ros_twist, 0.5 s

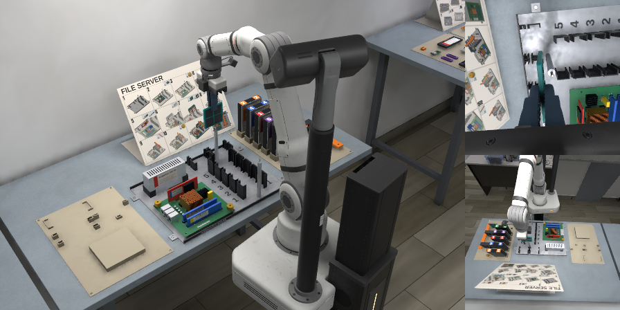R 574 -136 239, -1 0 -100, -99 12 1, 5. Base. Camera -610 945 1208, 57 -57 -59, -71 -70 -1

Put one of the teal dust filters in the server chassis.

twist: {linear: {x: 0.074, y: 0.068, z: -0.182}, angular: {x: 0.00, y: 0.00, z: 0.00}}
gripper: {position: 0.007}
cmd_vel: {linear: {x: 0.000, y: 0.000}, angular: {z: 0.000}}
